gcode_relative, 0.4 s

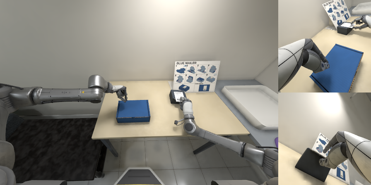R 624 -342 79, 88 -8 -47, 47 -5 88, 12, tips 15 32 134, 16 72 136, 7 47 80, -11 43 72. L 565 97 162, -18 -29 -94, -84 54 0, 0, tips 17 -42 134, 18 -55 135, 7 -47 74, -10 -45 65. Base. Head 0 45. Camera 137 -1 666, 70 0 -71, 0 -100 0

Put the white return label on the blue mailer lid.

T1 G91 G1 X0.5 Y0.2 Z-0.1 A0.0 B0.0 C0.0 S5.3
T1 M100 (thumb) 0.3 3.7 -0.5
T1 M100 (index) 0.6 -4.5 -0.3
